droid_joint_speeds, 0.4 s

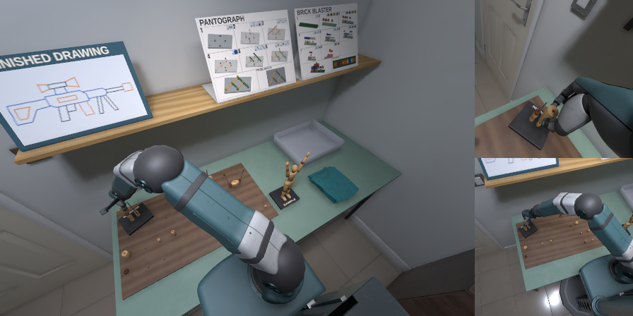R joints -36 50 88 4 16, 587 412 221, -7 15 -99, 92 39 -1, 11, tips 15 29 124, 15 66 125, 7 45 63. Torso joints 755. Base. Head -28 47. Camera 11 136 947, 61 -32 -73, -46 -89 0

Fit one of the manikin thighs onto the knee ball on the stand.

[0.01, 0.17, -0.58, 0.40, 0.00, 1.00, 0.000, 0.000, 0.000, 0.000, 0.000, 0.000, 0.000, 0.000, 0.000, 0.000, 0.000, 0.000, 0.000, 0.00, 0.00]
